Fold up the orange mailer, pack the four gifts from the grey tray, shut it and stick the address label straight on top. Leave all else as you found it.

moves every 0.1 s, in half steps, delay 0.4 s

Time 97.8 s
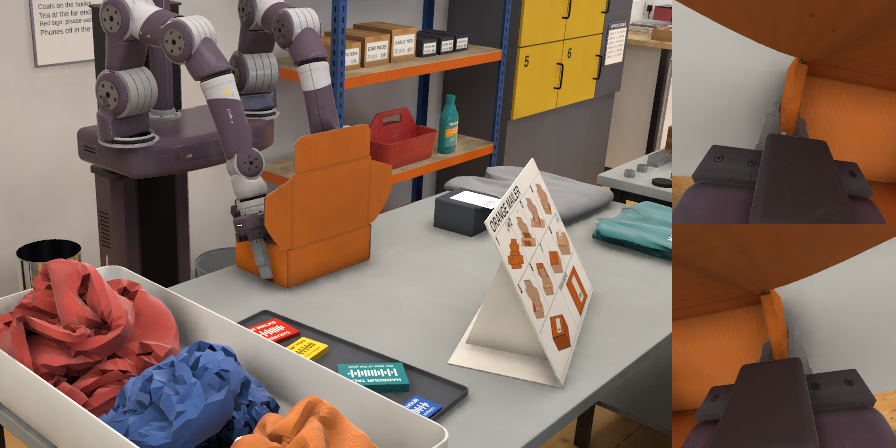C520 R470680653526593475431500427013e426566681 L510679697525594476432499427014e474566737

B538447554
B535450551
B532455546
B527462540
B521470531
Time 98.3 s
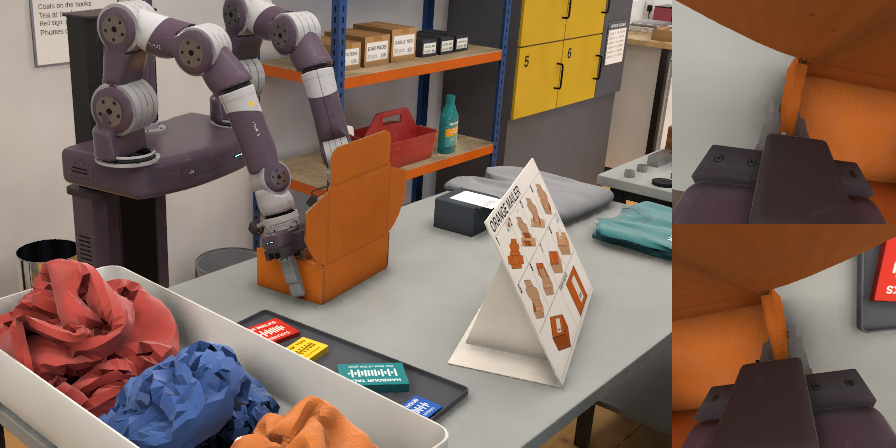C520 R487680636530594481446500416013e437566659 L518679686529594481446500416014e475566721

B514478522
B508488512
hold
hold
hold
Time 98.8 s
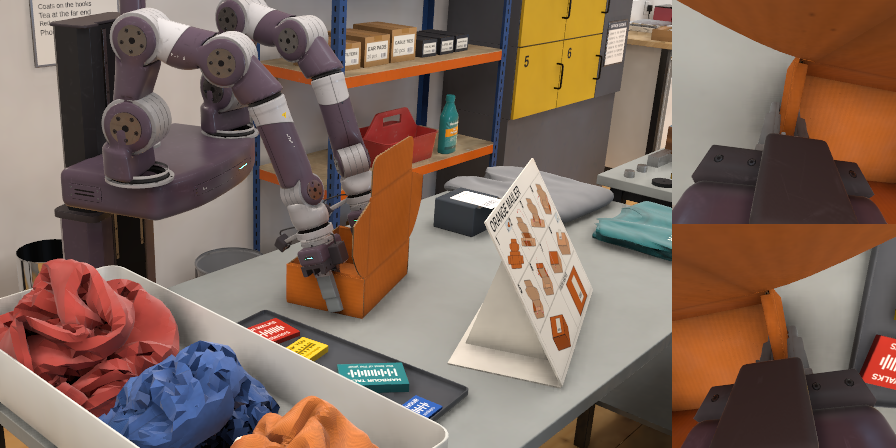C520 R505680622532594486460500408013e452565636 L527680677531594487461500408014e479565705

hold
hold
hold
hold
hold
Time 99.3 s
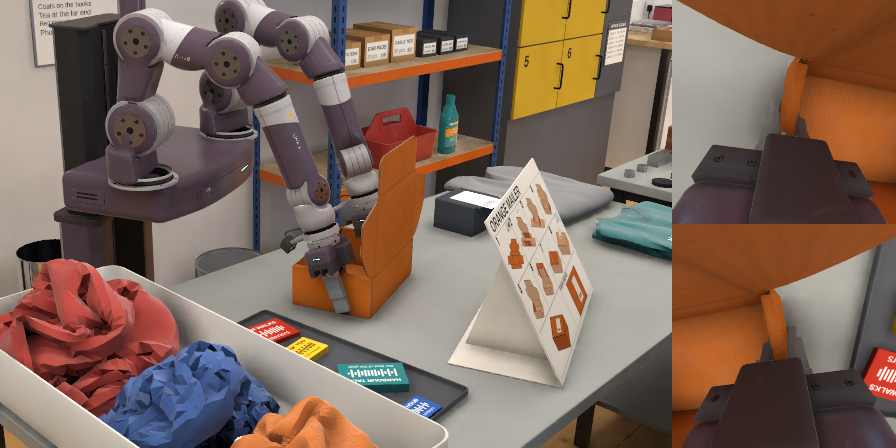C520 R506680622533594486461500408013e453566635 L528679677532594486462499407014e480566704

R499498502500500500500 L499498502500500500500
hold
hold
hold
R497498500500500500518 L497498500500500500518
hold
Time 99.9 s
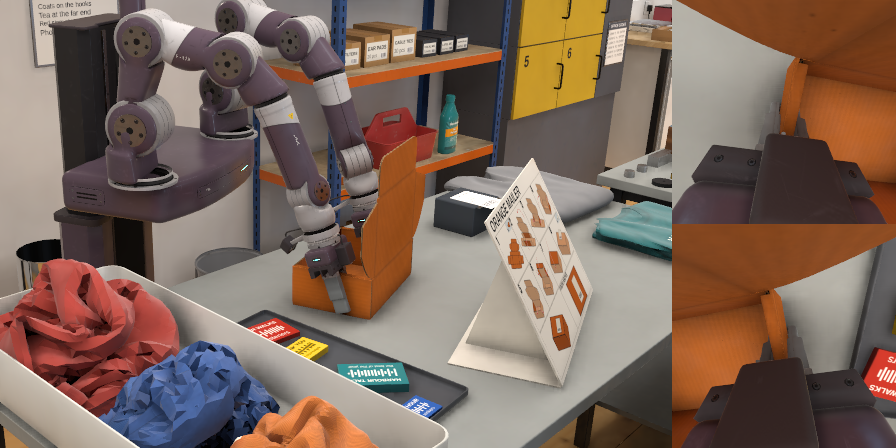C520 R506680622532594487462500408013e453565635 L528679677531594487462500407014e480565704

hold
hold
hold
hold
hold
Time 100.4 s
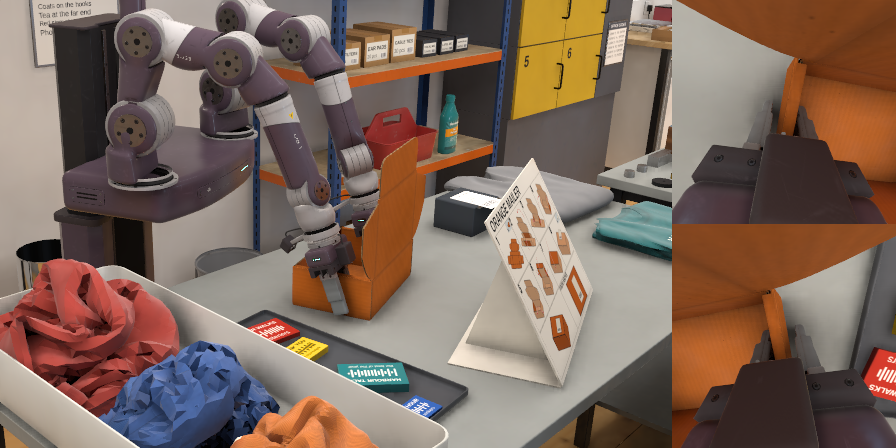C520 R506680622532594487462500408031e453565635 L528679677531594487462499407032e480565704

hold
R499494502 L499494502
R499482502e500484500 L500482500e500484500
R500466500e497470500 L498466499e497470500
R500454500e500458500 L498454499e497458500
R497454500e500456500 L499454502e500456500
R497456500e503456500 L499454502e503456500
R497456500e503458500 L499456502e501456498
R499454502e500456500 L500454500e501456498
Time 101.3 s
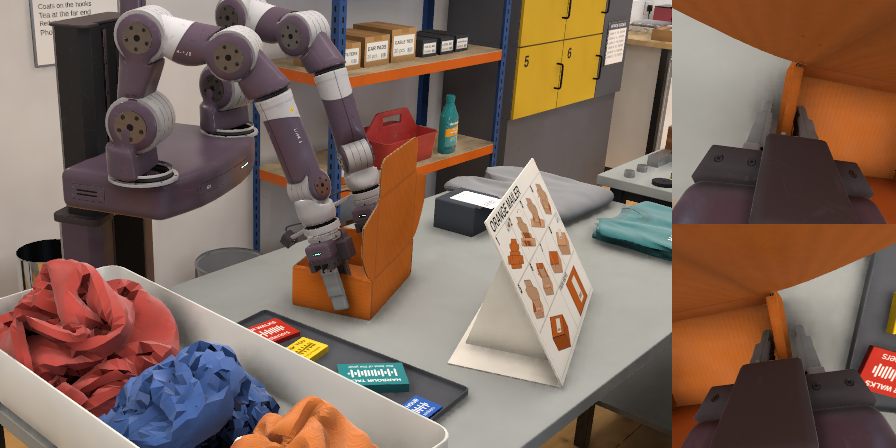C520 R506675622532594487462500408031e453559635 L528674677531594487462500407032e479559704

R499456502e500460500 L497456500e501458498
R499458502e503460500 L497456500e501458498
R497458500e503460500 L499458502e501460498
R497464500e501464498 L499464502e501466498
R498476499e503478500 L497478500e503478500
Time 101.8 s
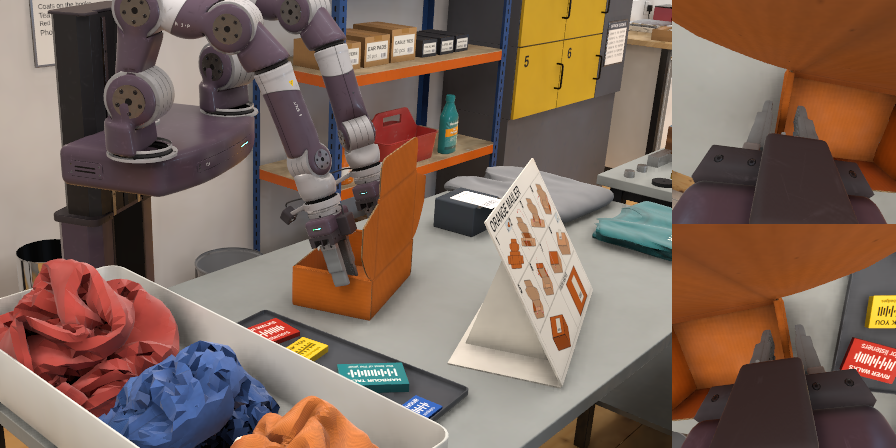C520 R506663622532594487461500408031e453547635 L528662677531594487462500407032e480547704

Le501492498
R499498502
Re502500501 Le500498500
L499496502
hold
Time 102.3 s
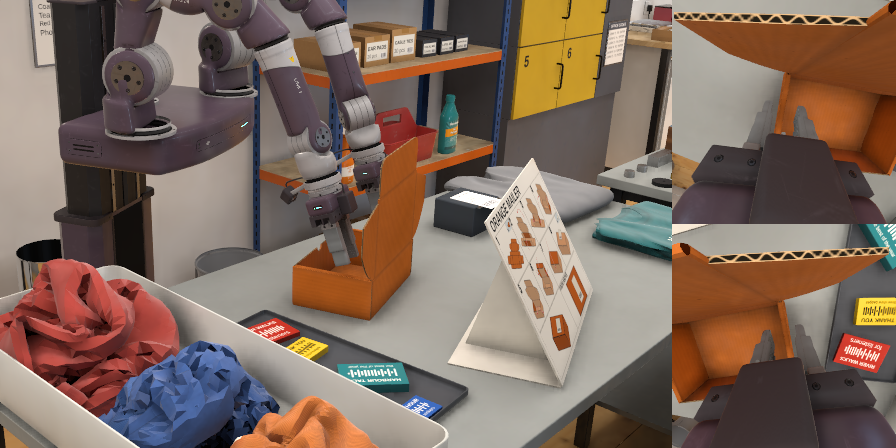C520 R506655622532594487462500408031e453540635 L528654677531594487462500407032e480540704

hold
Re494504501
hold
hold
hold
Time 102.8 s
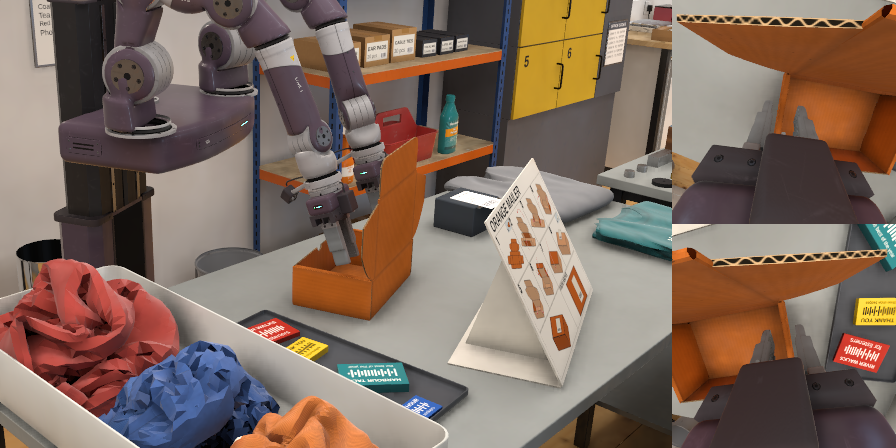C520 R506655622532594487462500408031e453540635 L528654677531594487462500407032e480540704

R489498491502500507540 L499498514504500508534
R480498480506500512540 L501498528508500516500
R475500473506500515538 L503498535508500519500
R474502472505500516500 L504496538507500518500
R471500472505500516500 L504490541508500516500
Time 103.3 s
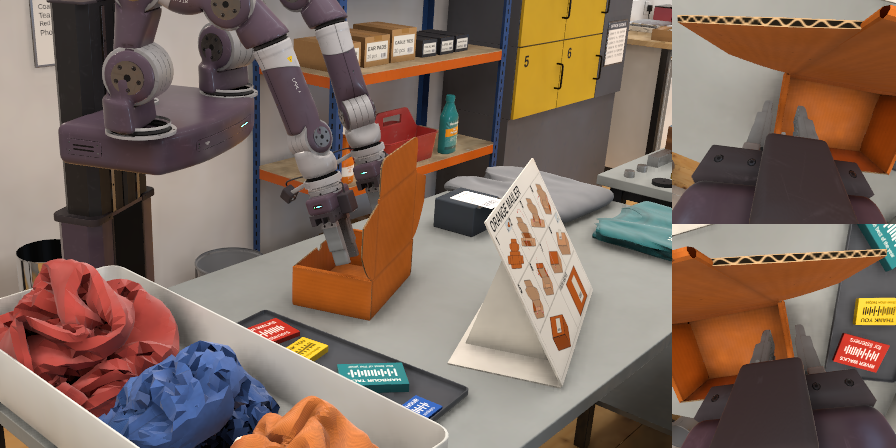C520 R506655622532594487462500408032e454539634 L528654677531594487462500407032e482538703

R468498473505500516500 L504488544506500515500
R469498474506500515500 L504488541506500515500
R472498471506498515500e532490459 L504486541505502514500
R481498450503490512500e427536487 L513472548498518506500e511494516
R487494425500478510500 L519458557490540497500
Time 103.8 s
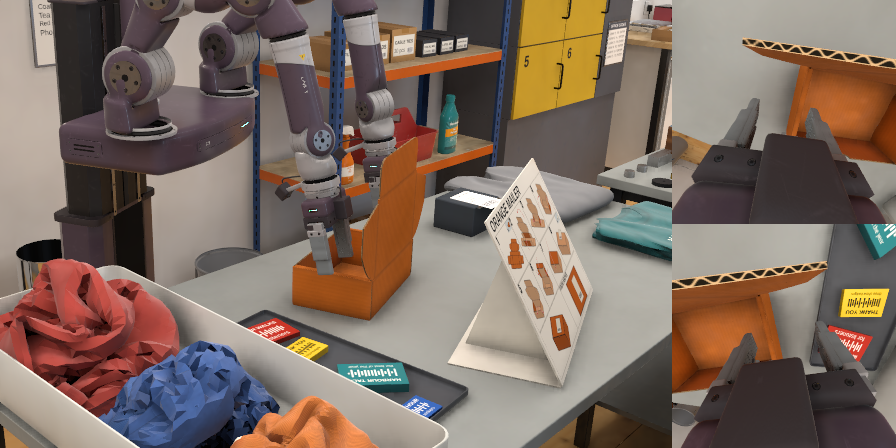C520 R499655614518598492462500408083e467532625 L529653687515599494462500407066e498531703

R493492414498468506500 L517460553483554492500
R512490419494464498500 L512470537482560491500
R531494423490464493500 L509482524482564491500
R542500419492462497500 L508486519477572490500
R545508411501458508500 L507482520473586487500
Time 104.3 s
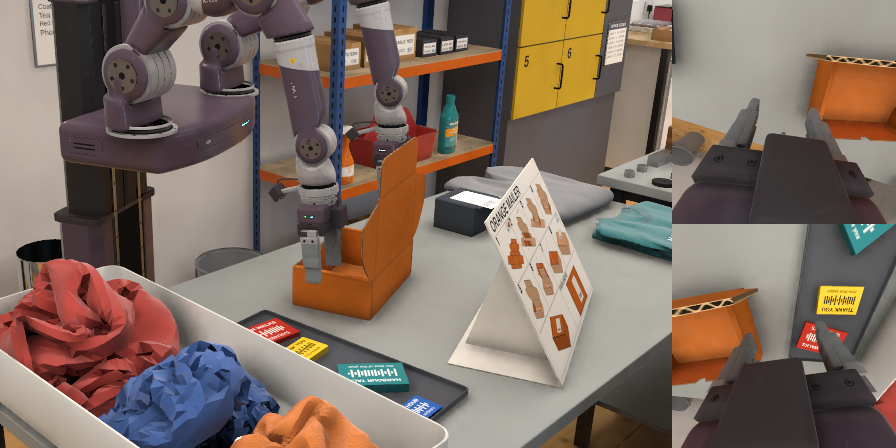C520 R495655603508600494467497406083e463534619 L532648699508599492450497414066e500526712

R541526413505460516500 L503478525471596485500
R532554432505468516500 L501478528470596487500
R520568455503478512500 L499482527474584488500
R509564479 L499488522480562490500
R502544494 L497492513486538495500
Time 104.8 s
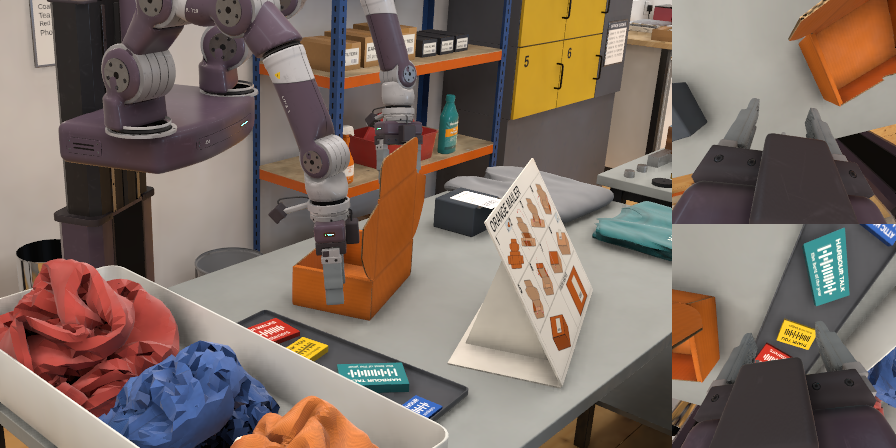C520 R504655579508600497506497400083e464546604 L535641707502594465404492472066e502526730

R498520499 L495494506494518498500
Le497512498
hold
R499498502
L500500500
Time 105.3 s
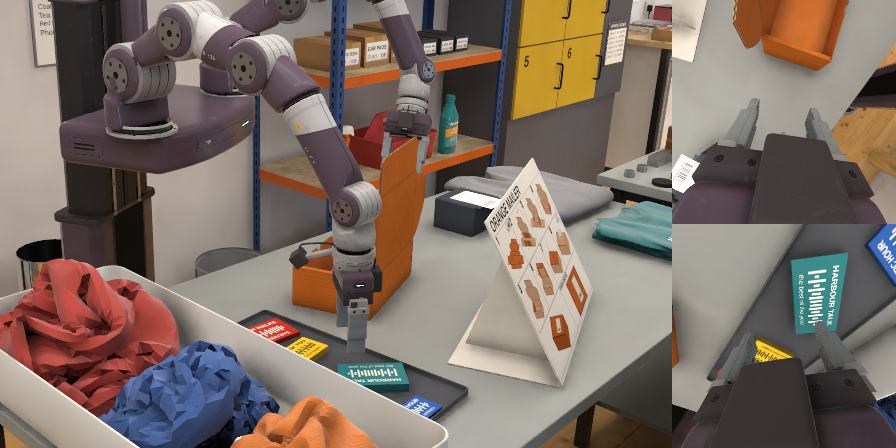C520 R507670571500600501519501402083e468561599 L535638712486587452404500529066e505530737

hold
hold
R497496500
hold
hold
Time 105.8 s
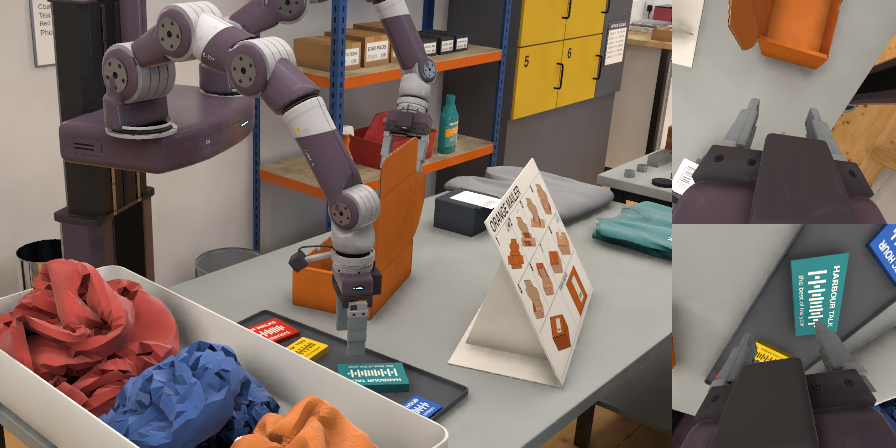C520 R507670571500600500519500402083e468562599 L535637712485586452405501531066e505530737

hold
B503500498
B514500493
B527500485
R505504496 B537499480
B539499479
